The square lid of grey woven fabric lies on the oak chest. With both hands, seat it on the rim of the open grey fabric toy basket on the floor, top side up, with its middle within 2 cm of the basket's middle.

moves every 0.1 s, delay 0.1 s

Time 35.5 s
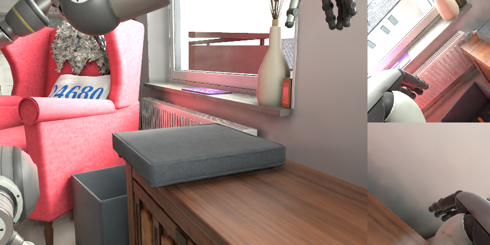C511 R554484400500600500591500542081t513490603i518589604m503590605r489590602l476588586e466478387 L415490568500600500409500458081t513510603i518411604m503411605r489410602l476412586e330486539

hold
R497501502499498499500 L504501498
R492502505499494497500 L509502494499500501500
R487505509498490494500 L516503489498500502500
R483506511497487492500 L522504486497500502500
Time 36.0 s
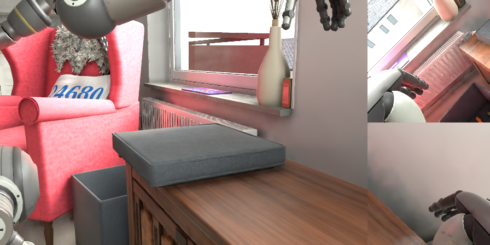C511 R551485402505600498587497549081t513490603i518589604m503590605r489590602l476588586e463480386 L419491565499600499409498458081t513510603i518411604m503411605r489410602l476412586e333486542

R480507513496485492500 L525504484497500502500
R479506513496485491500 L525505483497500502500
R479507513496485491500 L525505483497500502500
R479507513496484492500 L525505483497500502500
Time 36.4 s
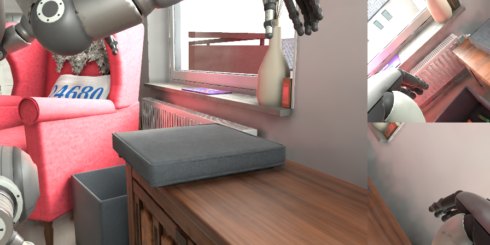C511 R544488407517598495575490565081t513490603i518589604m503590605r489590602l476588586e456485384 L429492559496600495409494458081t513510603i518411604m503411605r489410602l476412586e341488546

R479507513496484492500 L526505483497500502500
R479507513497485491500 L526505483497500502500
R479507513497485491500 L525504483497500502500e532509497
R480507513496485491500 L525504483497500502500
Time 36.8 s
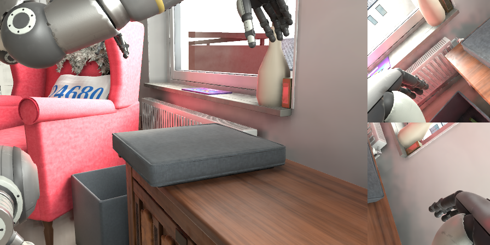C511 R535491413531595495556486581081t513490603i518589604m503590605r489590602l476588586e446490381 L440495551492599490410489459081t513510603i518411604m503411605r489410602l476412586e354491548

R480508512496484491500e480507497 L526505483497500502500
R479508513496484492500 L526505483497500502500
R479507513496485492500 L525505483497500502500
R480507512497485491500 L525505483497500502500
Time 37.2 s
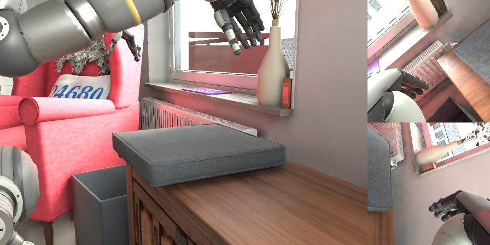C511 R527494418544590498534485593081t513490603i518589604m503590605r489590602l476588586e437493379 L451497544489598486410484459081t513510603i518411604m503411605r489410602l476412586e367494546

R480507512497485491500 L525505483497500502500
R480507512496485492500 L525505483497500502500
R480508512496484492500 L526505483497500502500
R480508512496484491500e483501495 L526505483497500502500
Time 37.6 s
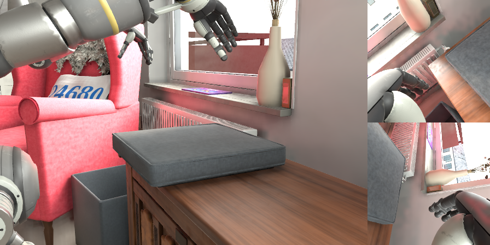C511 R518496424555583505510488599081t513490603i518589604m503590605r489590602l476588586e429494376 L461499536486597481411479460081t513510603i518411604m503411605r489410602l476412586e380495543

R479508512496484491500 L525505483497500502500
R479507513497485491500 L525505483497500502500
R480507512496485491500 L526505483497500502500
R481507512496485492500 L526505483497500501500
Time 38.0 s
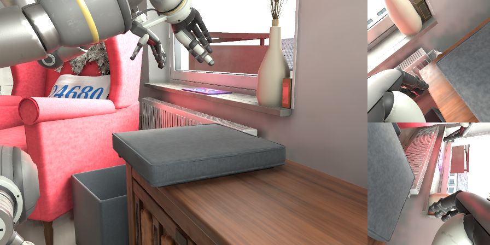C511 R510499429564575514486493599081t513490603i518589604m503590605r489590602l476588586e421494373 L472501529482596477411474461081t513510603i518411604m503411605r489410602l476412586e391494538

R480507512496484492500 L525505483497500501500
R480508511496484491500 L525505483497500502500e522492498
R480508512496485491500 L526505483497500502500e522487508
R480507512496485491500e490499496 L525505484497500502500e522486508
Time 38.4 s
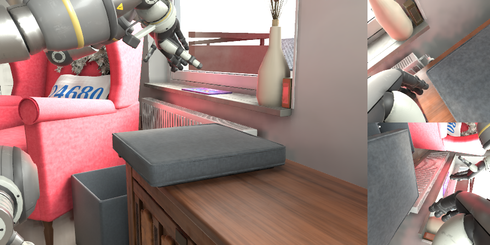C511 R501502435569568525463503593081t513490603i518589604m503590605r489590602l476588586e416492370 L483503521479594473412470463081t513510603i518411604m503411605r489410602l476412586e401492534

R481507512497484491500e492498496 L525505483497500502500e522486503
R481507512497484492500e494497495 L525504482497500502500e522484503
R481507512496485492500 L525505483497500502500e522482505
R480508512496485491500 L525505484497500502500e523481505
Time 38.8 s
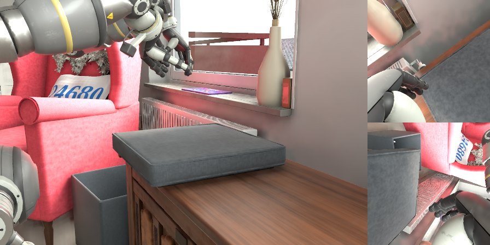C511 R493505440570560538444514581081t513490603i518589604m503590605r489590602l476588586e413491368 L494505514476592469413465464081t513510603i518411604m503411605r489410602l476412586e411486537

R481508511496485491500 L526505484497500502500e523483498
R481507511496485491500 L526505484497500502500e523487489
R481507512496484491500 L525505483496500501500
R481507512496484492500 L525505483497500501500
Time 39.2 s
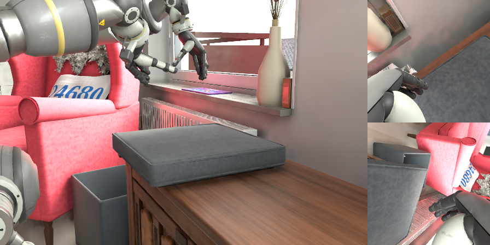C511 R484508446568553550430527566081t513490603i518589604m503590605r489590602l476588586e411490365 L505507506473590465415461466081t513510603i518411604m503411605r489410602l476412586e421478536

R481507512496485492500 L526505483497500502500
R481507511496485491500 L526504482497500502500
R481507512496484491500 L525505482497500502500e523479482
R482507512496484491500 L525505483497500502500e524473485
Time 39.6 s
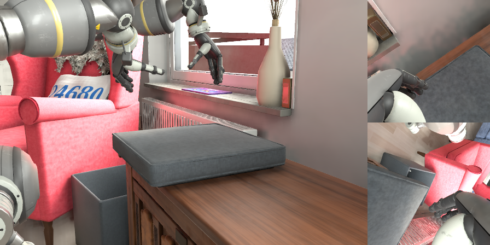C511 R476511451561548563421541546081t513490603i518589604m503590605r489590602l476588586e412488363 L516509499470587460416456468081t513510603i518411604m503411605r489410602l476412586e431473527

R484506510497487492500 L523504486498500501500e522473487
R487505508498490494500 L518503488498500501500e518476487
R492503506498493497500 L511502493e511484491
R497501502 Le504493496
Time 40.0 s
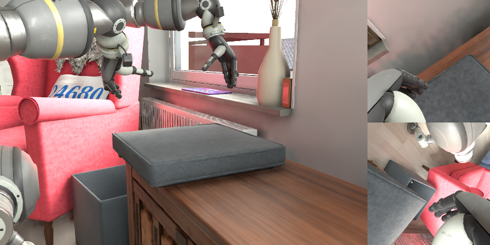C511 R469513456554545571419551530081t513490603i518589604m503590605r489590602l476588586e413487362 L525511493468585458417453470081t513510603i518411604m503411605r489410602l476412586e441462520

R499500500
hold
hold
R500504500e506497495 L500505500e500507500
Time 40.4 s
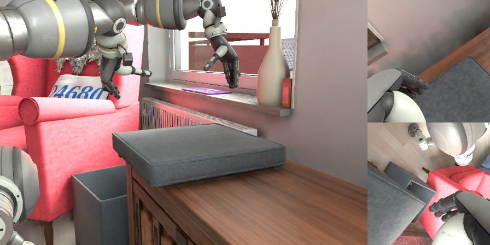C511 R469513456553545571419551528081t513490603i518589604m503590605r489590602l476588586e414487362 L525511492468585458417453470081t513510603i518411604m503411605r489410602l476412586e442460519

R499511500500500501500e518492484 L499515500499499501500e500521500
R499520499e527490478 L498525499499500502500e501538502
R500525499500500501500e531491479 L499530499e501546504
R499528500500500501500e531493483 L500530500500500501500e501546503
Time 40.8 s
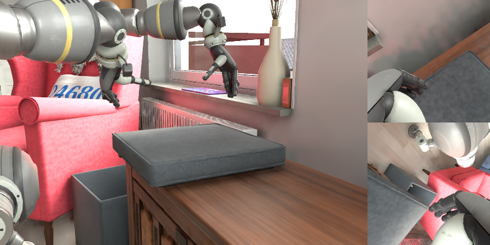C511 R468520456553546571418550528081t513490603i518589604m503590605r489590602l476588586e420484357 L525519492466583456418451470081t513510603i518411604m503411605r489410602l476412586e442468519

R499523500e527497488 L500523500e502541503
R500521499e524499491 L500521500e501539503
R501519500e522500493 L500518501e502537503
R500518500e523501494 L500517500e502535501
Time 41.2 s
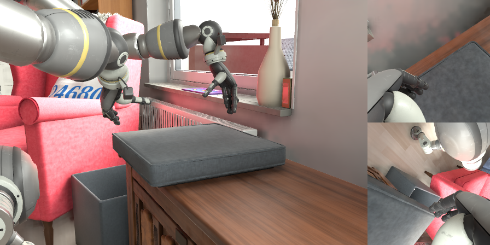C511 R468531456553547571418550528081t513490603i518589604m503590605r489590602l476588586e432483351 L524530492466583456418451470081t513510603i518411604m503411605r489410602l476412586e442487521

R500518500e524500495 L501516500500500499500e502534500
R501518501500500499500e527499496 L502516500e502533497
R502516501501500498500e529497497 L502512501501500499500e503531496
R502509501e527494498 L502506500501500499500e503525495
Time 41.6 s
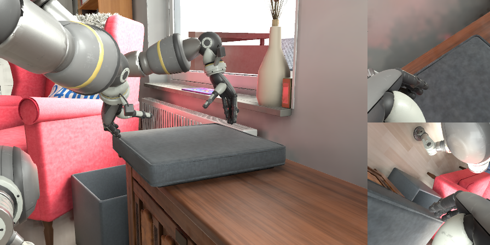C511 R469539456553546571419551528081t513490603i518589604m503590605r489590602l476588586e446483348 L525538492467584457418452470081t513510603i518411604m503411605r489410602l476412586e444505520

Re520492499 L501499501501500499500e501512495
R500499500
hold
R500502500500500500500
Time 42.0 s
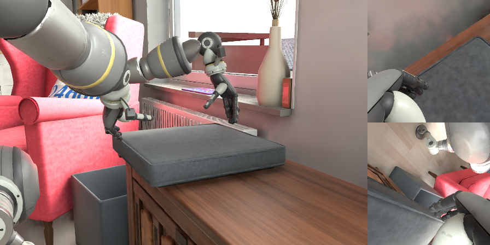C511 R469539456553545572419551528081t513490603i518589604m503590605r489590602l476588586e451480348 L525537493468585458417454469081t513510603i518411604m503411605r489410602l476412586e444508519

hold
R500501500 L502501500
R500503500 L508501503e506493506
R500506500 L515501506e511485511
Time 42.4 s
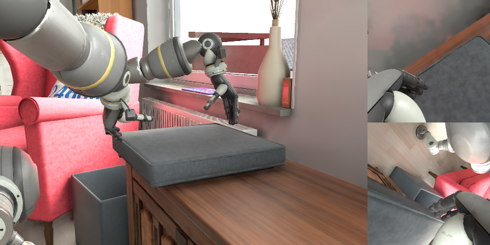C511 R469540456554545572419551528081t513490603i518589604m503590605r489590602l476588586e451481348 L526538493468585457417453469081t513510603i518411604m503411605r489410602l476412586e444508519

R499509500 L521502510e516478513
R499511500 L524503511e520472512
R501515500 L525509511e520470508
R501517501 L522515510e518473502
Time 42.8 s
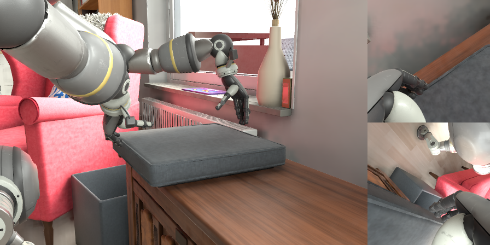C511 R469544456554545572419551528081t513490603i518589604m503590605r489590602l476588586e449483349 L535539497468585458417453469081t513510603i518411604m503411605r489410602l476412586e451499523

R501517501 L512521506e510484498
R502514501 L504523502500500499500e504494498
R502511501 L500519500e501499498
R503508501 L498513499e499501500
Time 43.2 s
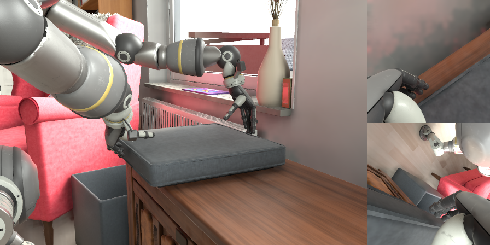C511 R470551457554545572419551528081t513490603i518589604m503590605r489590602l476588586e448487351 L540547499468585458417453470081t513510603i518411604m503411605r489410602l476412586e456491523

R506503503 L494507497e495506505
R509501504 L491502496e492510510
R510500504 L489501496e492510512
R509500504 L491500495e493508510
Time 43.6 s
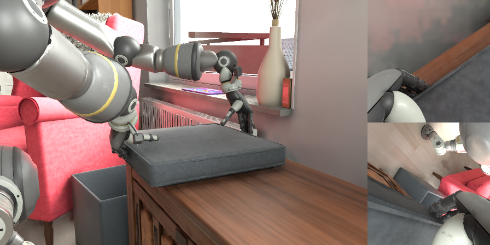C511 R473552458553545572419551528081t513490603i518589604m503590605r489590602l476588586e449490352 L537550498468585458417454469081t513510603i518411604m503410605r489410602l476412586e455493525

L494500497
R504500502 Lm500504501
Ri500498501m500497501 Li500504502m500505501r500504501
Rm500496501 L498501498m500506501
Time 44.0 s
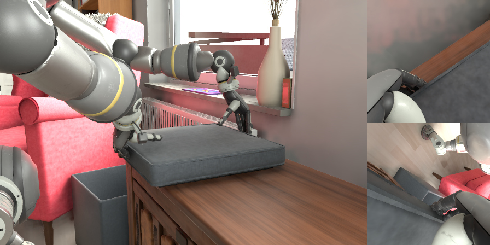C511 R474552459553546572418551527081t513490603i518591604m503592604r490591602l476588586e450490353 L536550497469585458416454469081t513510603i518408603m503407604r489407601l476412586e453495528

R504499502 L497500498i500505502m500506501r500504501
R507495504i500498501m500496501r500499500 L493495497m500507502r500504501e497501509
R509489507i500497501m500495501 L489490498i500506502r500505502e495500516
R506480513m499493502r500497501 L487482503m500508502e493500520
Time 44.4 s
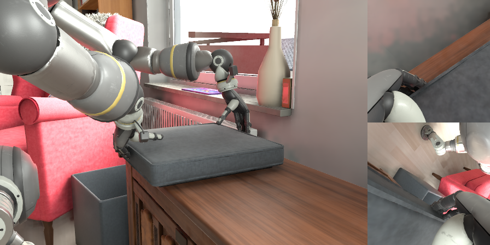C511 R475551459552546572418550527081t513490603i519592603m504594604r490593601l476588586e451491353 L534549497469585458417454469081t513510603i518408603m503406604r489407601l476412586e452495530

R501476520m499490503 L485478511i499508503m500510502r500507502
R494479531i498492503m498488503r499493503 L480481524m500511502r500508502
R489484541i498491503m498487503 L475487534i500509503m500512502r500509502
R487490546502502498500i498490503m498486503r499492503 L472494540499499502500i500510503m500512501
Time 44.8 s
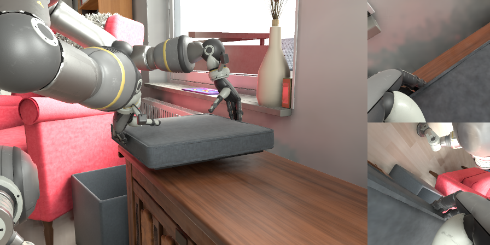C511 R471544469551547572418551526081t513489603i519593603m504595604r490594601l476588586e450496357 L528541505469585458416455469081t513511603i517408603m503406605r489407601l476412586e448496540

R487494547502501498500i498490503m498485503r499492502 L472497542i500510503m500513501r501509503
R487496547i498490503r499492502 L471500542499499502500
R487496547501501498500m498485502r499492502e486539549 L471500543499499501500i500510503m500513502
R486497546502501498500i499491503 L471501542499498502500r500509502
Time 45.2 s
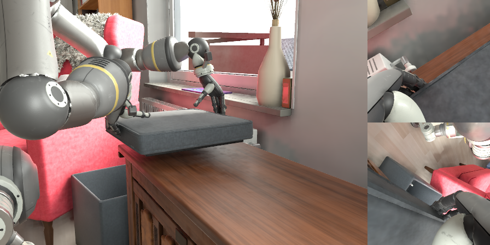C511 R462542489550546573417551524081t513489603i517590604m503592605r489591602l476588586e444519379 L517539527471585457417455467081t513511603i518410604m503408604r490409602l476412586e433499558

R487497546502501498500i499491503m499486502 L471500543499498502500m500513502
R488497546502501498500m499486502 L471501542499498502500m500513502
R487497546502501498500 L471500543499498501500
R487497545502501498500r500495501e488516548 L471500542499498501500
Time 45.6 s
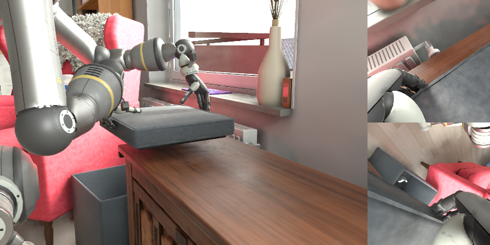C511 R454542508549546575417552522081t513490603i517588605m503590605r489589603l476588586e440528398 L506539546472585456418455464081t513510603i518411604m503410605r489410602l476412586e420499568

R488497545502501498500e487513547 L471500543499498502500r501507502
R487497545502501498500e489509546 L471501543499498502500
R487497546502501498500i499494502m500488502r500497501e490506545 L472500543499498501500
R487497546502500498500i499495501r500498501e490503545 L472500543500498501500m500512501
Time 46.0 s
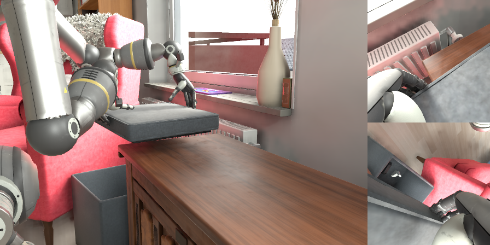C511 R447542524548545576418553521081t513490603i517587605m503589605r489588603l476588586e437532412 L496540563473585455420454462081t513510603i518412604m503410605r490411603l476412586e411497574

R487497546 L472500543500498501500
R486496545502501499500i500496501m499489501r500499500 L472500543499498501500r500506501
R486496545502501499500i500497501m499489501e501495541 L473500543499498501500i499508502r500505501
R486496544502501499500i500498501e513492539 L474500541i499508502
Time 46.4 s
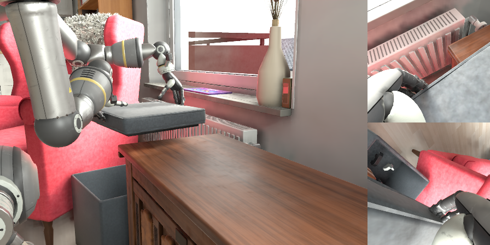C511 R439542542546544577417553519081t513489603i518586605m504588606r489588603l476588586e433532430 L486539582475585454421455460081t513511603i518412605m503411605r489412603l476412586e401493580

R487498543502501499500i499499501m499490501r500501500e518490538 L475501538500499502500i500508502m500510501
R488502540502501499500i499499500m499490501e518488536 L476505536500499501500i500509502r501504500
R489508537m499490501e517487532 L478511533499499501500r501503500
R492516531e516487527 L482519527i500509502
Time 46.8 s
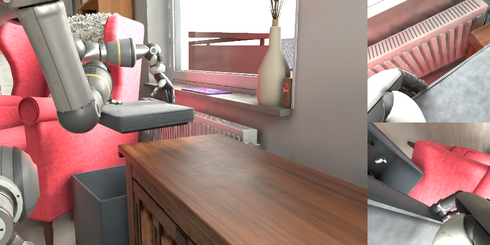C511 R431544559546544578418554518081t513489603i518587605m504589605r489589603l476588586e439528446 L476541599475585454422454458081t513511603i517413605m503412606r489412602l476412586e395490583

R495525524i499499500r500500499e515488521 L485527519i500509502m501509501r501502501
R497532517e514490515 L487535511i500510502m501508501r500501501
R497536510i499500500r500501500e512492511 L488539505
R495539502e510494506 L485542497i499511502m500507501r500501500
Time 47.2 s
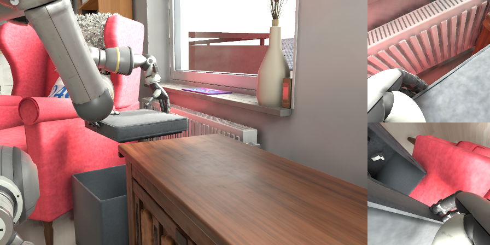C511 R427556567546543577418554519081t513489603i518587605m504589605r489589602l476588586e446524455 L471553606475585453422454458081t513511603i518414605m504412606r490412603l476412586e395492582

R490540495i499500500e500499501 L481543490r500501500
R485540491 L476543485r500499500
R482540489 L473544484m500506500
R481541488i499499500m498489501 L472544484r500499500
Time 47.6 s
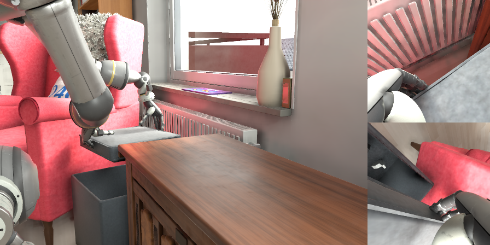C511 R421574564546543577418554519081t513489603i518589604m504591605r489591602l476588586e445523456 L464571602475585453422454458081t513511603i517414605m503412606r490411603l476412586e392498578

R483541489m498488501 L474544484m500505500
R486542491 L478545486r500499499
R491540494 L483543489
R497534499i499500500 L488537493i500511503m501505501
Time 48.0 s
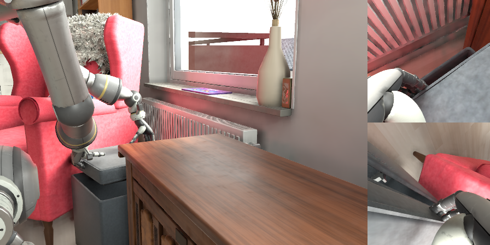C511 R414593559546543577418554519081t513490603i517588605m503589605r489590602l476588586e434526454 L455590597475585453422454458081t513511603i517413605m503411605r490410602l476412586e388505573

R500526501 L491530496i500512503m500505501
R501516502 L493521498i499513503
R502511501i501502499m500493501 L496513499501499501500r500501501
R499504501500500500500i501502499m500493501 L504505504503499498500
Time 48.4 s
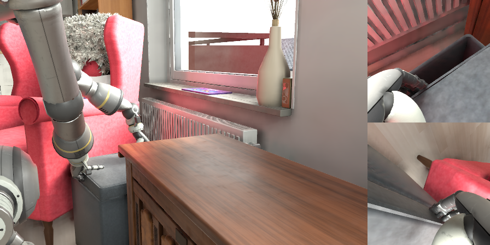C511 R413603558546543578418554519081t513490603i517588605m503588605r489590602l476588586e426524460 L453601595475585453422454458081t513511603i518412605m504410605r490410602l476412586e393509568

R496499499500499501500i501502499m500493502 L512500509504498495500
R495498497500499502500 L518497512505498493500m500502500
R493498495499499502500m500499501 L520495512506498493500i500497499m500496499
R494494496m500501500 L519491512505497493500i500493498m500495499
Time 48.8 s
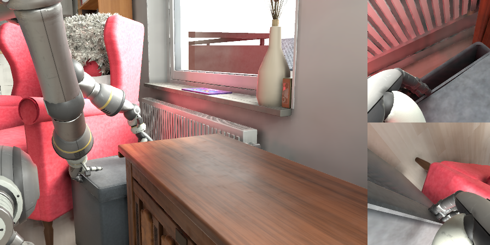C511 R411603557544544578417552517081t513489603i517586605m503582606r489590602l476588586e427524460 L459601599483589458420463453079t513511603i517423607m504416606r490410602l476412586e397510567

R495489497500499501500m500503500 L516488509504498494500i500490498
R496479498500499501500m500505499e511507484 L511482506503499496500i500492498m500498500e489494509
R498469498m500506499 L506475504502499498500i500495499e481490513
R498461499 L502470501
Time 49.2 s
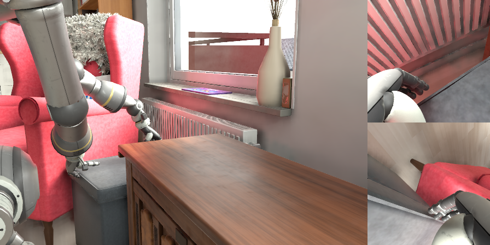C511 R409597556542545579416551516081t513489603i517586605m503586606r489590602l476588586e430526455 L465594603491592463419472449081t513511603i517413605m503411605r490410602l476412586e396509568

R500458500 L500468500
R500461500 L500467500
R500469500 L500471500
R500484500 L500484500
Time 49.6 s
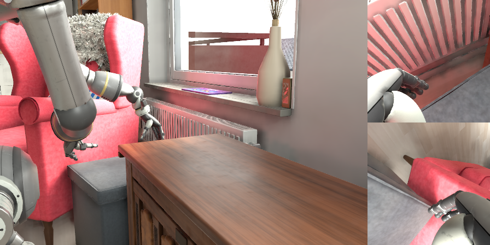C511 R409578555542545579416552516081t513489603i517586605m503589606r489590602l476588586e437528449 L466579603491593463419472449081t513511603i518411604m503410605r490410602l476412586e386502575

L500496500
hold
hold
hold
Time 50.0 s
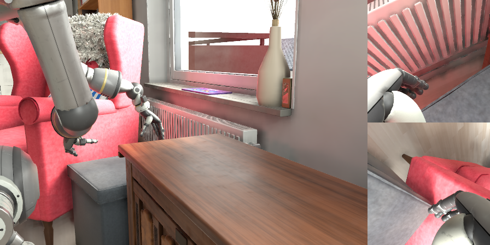C511 R409577556542545579416552516081t513489603i517586605m503589606r489590602l476588586e438528449 L465578603491592463419472449081t513511603i518411604m503410605r490410602l476412586e385502575

L500500500
hold
hold
hold
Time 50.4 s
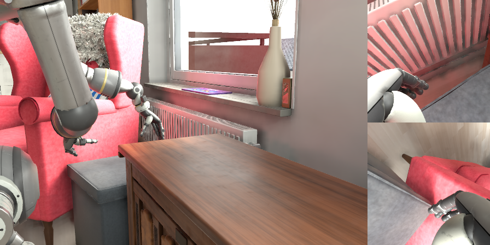C511 R408577556542545579416552516081t513489603i517586605m503589606r489590602l476588586e438528449 L466578603491592463419472449081t513511603i518411604m503410605r490410602l476412586e385502575

hold
hold
hold
hold
